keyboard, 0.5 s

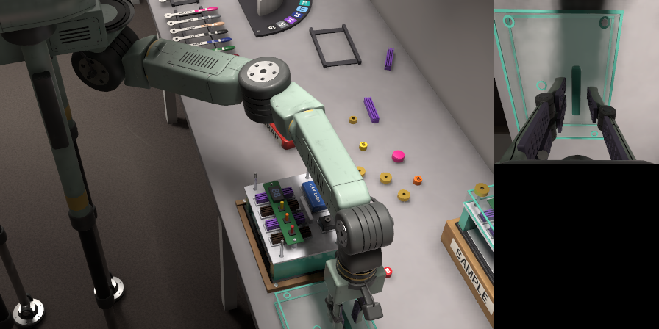R 175 1072 648, 0 100 0, 96 0 29, 28. Base. Camera 1135, 0 73 68, 100 0 0

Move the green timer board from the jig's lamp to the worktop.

> a21 r84 w45 z16
